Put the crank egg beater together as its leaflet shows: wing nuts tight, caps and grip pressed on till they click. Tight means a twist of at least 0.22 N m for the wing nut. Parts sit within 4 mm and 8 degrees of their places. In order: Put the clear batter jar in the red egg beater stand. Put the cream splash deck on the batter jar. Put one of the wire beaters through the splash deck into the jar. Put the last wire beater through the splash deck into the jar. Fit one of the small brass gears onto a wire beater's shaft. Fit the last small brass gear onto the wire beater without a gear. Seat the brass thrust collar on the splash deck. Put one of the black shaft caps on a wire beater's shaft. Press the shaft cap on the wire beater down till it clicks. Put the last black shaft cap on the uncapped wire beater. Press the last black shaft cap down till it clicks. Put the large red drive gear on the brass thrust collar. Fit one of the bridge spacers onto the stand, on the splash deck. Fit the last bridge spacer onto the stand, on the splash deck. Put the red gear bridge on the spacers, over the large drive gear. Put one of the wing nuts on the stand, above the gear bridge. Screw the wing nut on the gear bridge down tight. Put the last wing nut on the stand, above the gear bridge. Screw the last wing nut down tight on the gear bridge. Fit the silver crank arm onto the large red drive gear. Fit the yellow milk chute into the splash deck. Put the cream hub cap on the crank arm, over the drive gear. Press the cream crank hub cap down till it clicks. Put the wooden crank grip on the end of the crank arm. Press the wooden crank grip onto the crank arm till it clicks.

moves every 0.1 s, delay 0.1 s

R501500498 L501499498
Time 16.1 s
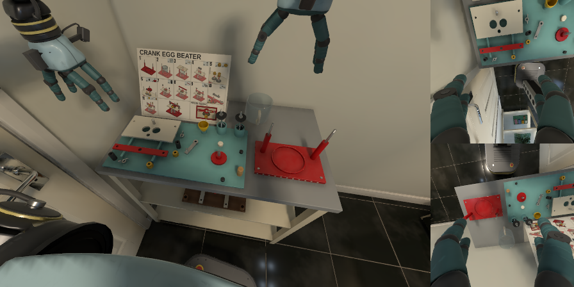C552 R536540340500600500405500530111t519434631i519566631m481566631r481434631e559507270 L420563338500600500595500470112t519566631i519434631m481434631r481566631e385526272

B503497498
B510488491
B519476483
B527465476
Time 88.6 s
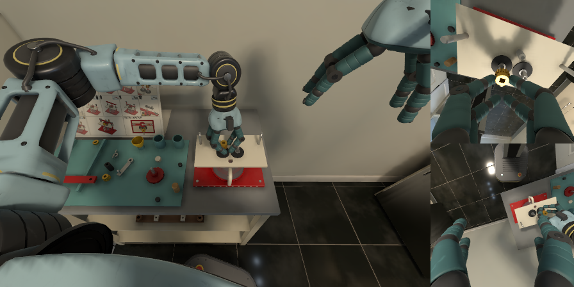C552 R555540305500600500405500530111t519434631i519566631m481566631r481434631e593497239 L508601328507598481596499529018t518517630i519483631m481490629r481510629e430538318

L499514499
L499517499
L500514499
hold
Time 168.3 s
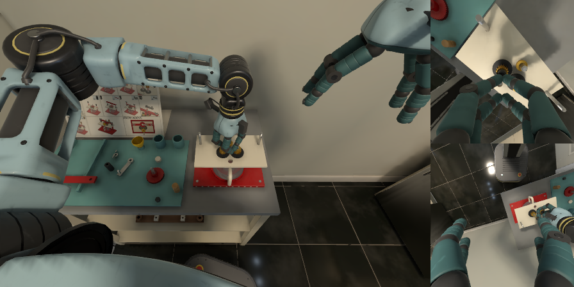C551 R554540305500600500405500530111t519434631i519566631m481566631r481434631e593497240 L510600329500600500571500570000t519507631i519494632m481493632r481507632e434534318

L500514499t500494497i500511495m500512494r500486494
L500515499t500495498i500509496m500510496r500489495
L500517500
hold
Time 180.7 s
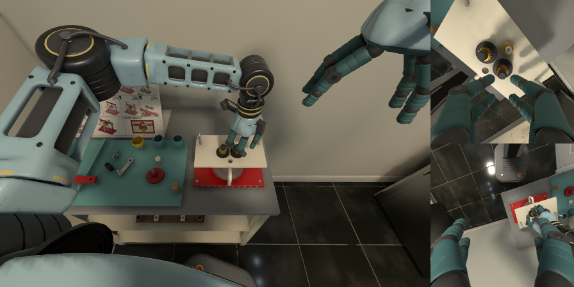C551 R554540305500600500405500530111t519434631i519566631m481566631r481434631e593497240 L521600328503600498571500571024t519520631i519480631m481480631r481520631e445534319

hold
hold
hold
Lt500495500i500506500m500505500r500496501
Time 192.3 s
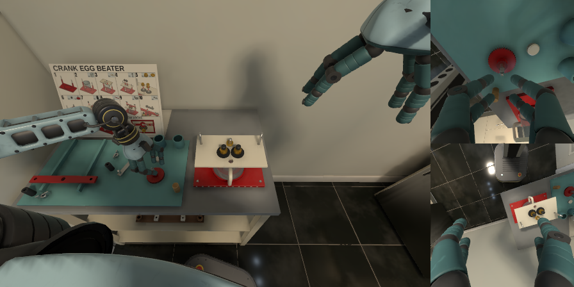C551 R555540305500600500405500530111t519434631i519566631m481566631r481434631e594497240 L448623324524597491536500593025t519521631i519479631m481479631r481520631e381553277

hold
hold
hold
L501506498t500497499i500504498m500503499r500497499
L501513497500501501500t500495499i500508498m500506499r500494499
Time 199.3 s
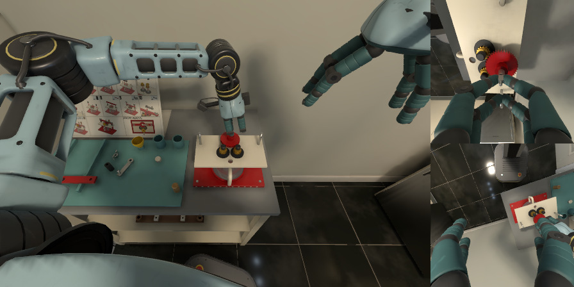C552 R554540305500600500405500530111t519434631i519566631m481566631r481434631e593497239 L517596341525597501500499600001t519507630i519489631m481495630r481505630e430536318

hold
hold
hold
Lt500490495i500517492m500514492r500486492
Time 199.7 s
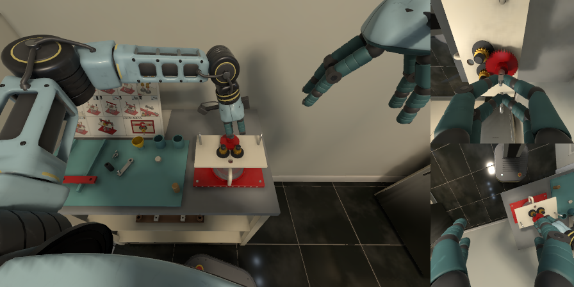C552 R554540305500600500405500530111t519434631i519566631m481566631r481434631e593497239 L517599341525597501500499600001t519507630i519489631m481495630r481505630e431537318

Lt500499500i500499500m500501500r500501500
Lt500502500i500498500m500498500r500502500
Lt500504500i500496500m500496500r500504500
Lt500511500i500491500m500488500r500510500
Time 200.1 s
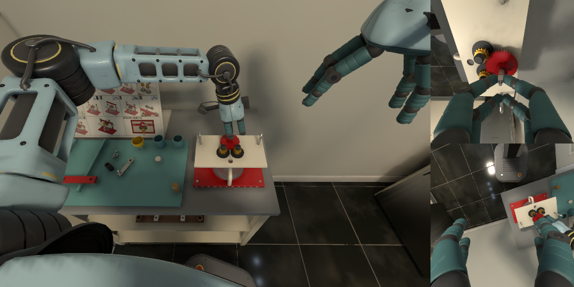C552 R554540305500600500405500530111t519434631i519566631m481566631r481434631e593497240 L517598341525597501500499600006t519508631i519486631m481493630r481508630e431537318

Lt500518500i500484500m500483501r500516501
Lt500514501i500490500
Lm500490500
Lt500502500m500495500r500505500
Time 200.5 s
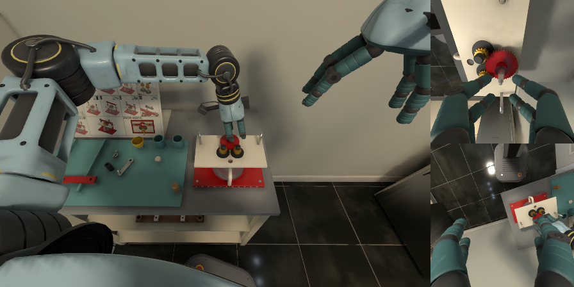C552 R554540305500600500405500530111t519434631i519566631m481566631r481434631e593497240 L517599341525597501500499600034t519525631i519474631m481478631r481522631e430537318

Li500501500
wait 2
L500495499
L500488499
L494481499500499500500
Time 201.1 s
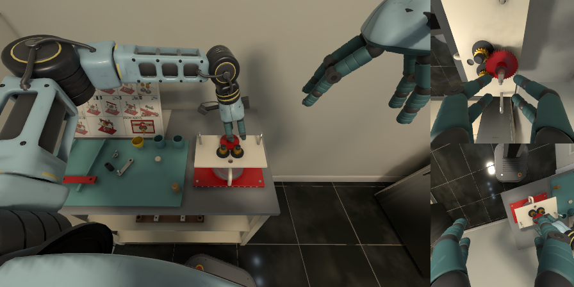C552 R554540305500600500405500530111t519434631i519566631m481566631r481434631e593497239 L517598341525597501500499600034t519525631i519475631m481475631r481525631e430537318

L484476498500497500500
L468479497500494500500
L449485496500490500500
L434492496499487500500e442500476
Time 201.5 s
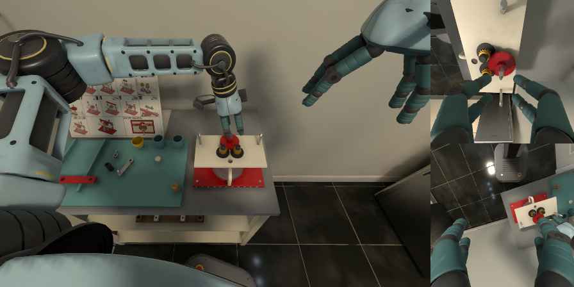C552 R554540305500600500405500530111t519434631i519566631m481566631r481434631e593497239 L513592341525597502498499600034t519525631i519475631m481475631r481525631e426535316

L425497496499486500500
L421500495499485500500
L420501494499485501500
L420501494499484501500
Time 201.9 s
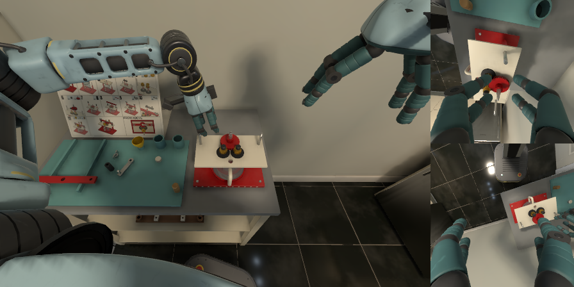C552 R555540305500600500405500530111t519434631i519566631m481566631r481434631e594497240 L492590341525597505483499599034t519525631i519475631m481475631r481525631e407536308

L420501494499484501500
L420502494499484501500
L420503495499484501500
L421508495499485501500
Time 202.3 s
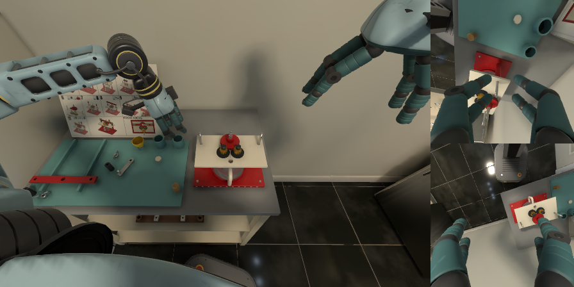C551 R555540305500600500405500530111t519434631i519566631m481566631r481434631e594497240 L467591339524597509467499594034t519525631i519475631m481475631r481525631e390543292

L423515495499485501500
L426525494499485501500
L430535495499486501500e485524450
L434543495499487501500e490523455
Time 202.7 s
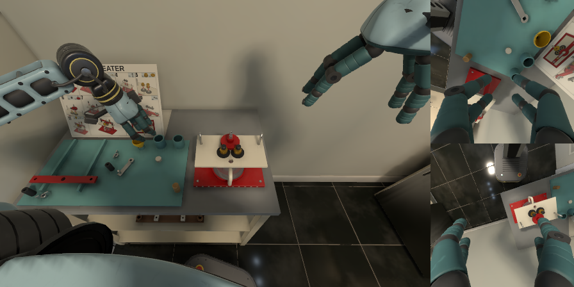C551 R555540305500600500405500530111t519434631i519566631m481566631r481434631e594497240 L443595339523596512452500588034t519525631i519475631m481475631r481525631e380552275

L437549495499487501500
L439552495500488501500
L440553495500488501500
L444551495500489501500
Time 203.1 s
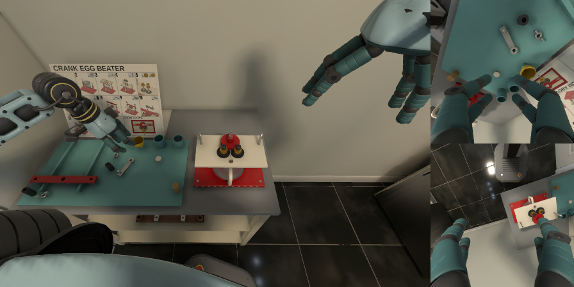C551 R555540305500600500405500530111t519434631i519566631m481566631r481434631e594497240 L423609338522597514440501580034t519525631i519475631m481475631r481525631e378558261

L450546495500490501500e500508481
L460540496500492501500
L471532497500494501500
L482523497
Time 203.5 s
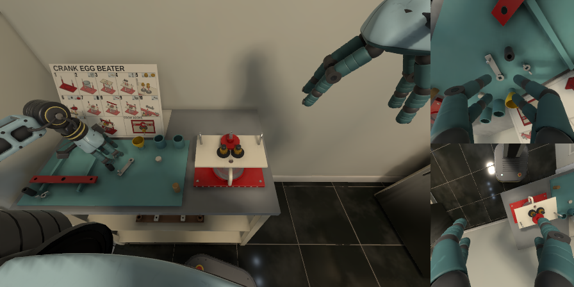C551 R555540305500600500405500530111t519434631i519566631m481566631r481434631e594497240 L407624337520597516432502573034t519525631i519475631m481475631r481525631e377560254

hold
hold
hold
hold
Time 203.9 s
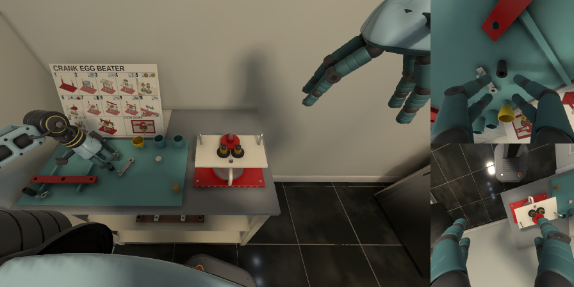C551 R555540305500600500405500530111t519434631i519566631m481566631r481434631e594497240 L403629337519597517430502571034t519525631i519475631m481475631r481525631e377561253

hold
hold
hold
L501499499
L502499499
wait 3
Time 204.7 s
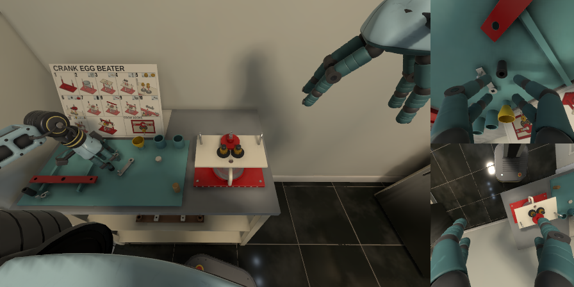C551 R555540305500600500405500530111t519434631i519566631m481566631r481434631e594497240 L403630337519597517430501571034t519525631i519475631m481475631r481525631e377561254

L500504498501499501500
L500509497501499502500
L500513497
L500513498
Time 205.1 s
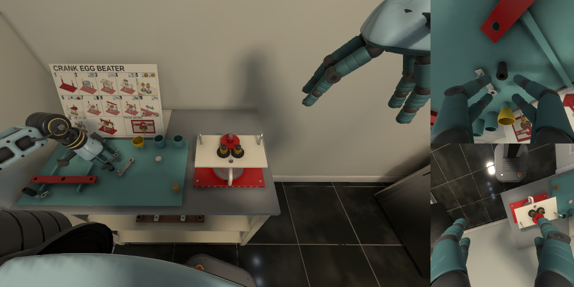C551 R555540305500600500405500530111t519434631i519566631m481566631r481434631e594497240 L403631336518597518429500571034t519525631i519475631m481475631r481525631e377561253

L500509498
hold
hold
hold
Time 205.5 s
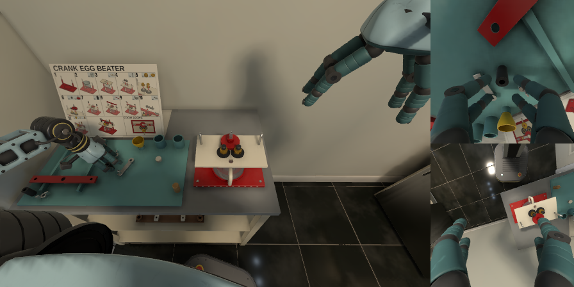C551 R555540305500600500405500530111t519434631i519566631m481566631r481434631e594497240 L403634336517597518429500571034t519525631i519475631m481475631r481525631e377560254

hold
Lt500488500i500512500m500512500r500488500
hold
Lt500489500i500511500m500511500r500489500
Lt500497499i500506498m500506498r500494498
